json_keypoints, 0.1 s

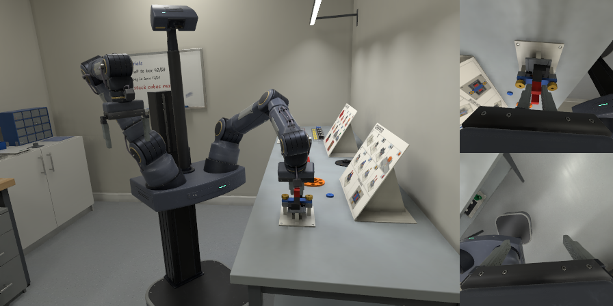R 269 -344 328, 0 0 -100, 0 -100 0, 110. L 549 107 110, -32 40 -86, -78 -63 0, 19. Base. Camera 1223 -666 511, -78 58 -25, 61 79 -6
{"right": {"points": [269.5, -344.0, 448.2, 269.3, -278.8, 328.3, 269.3, -408.8, 328.1]}, "left": {"points": [587.0, 59.1, 213.7, 533.5, 94.2, 110.2, 564.3, 118.9, 110.2]}, "base": [0.0, 0.0, 0.000]}

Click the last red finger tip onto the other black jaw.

{"right": {"points": [269.8, -343.9, 448.3, 269.6, -278.8, 328.3, 269.6, -408.8, 328.2]}, "left": {"points": [586.5, 60.6, 213.7, 529.0, 90.9, 109.6, 569.2, 123.1, 109.5]}, "base": [-0.1, 0.1, 0.000]}
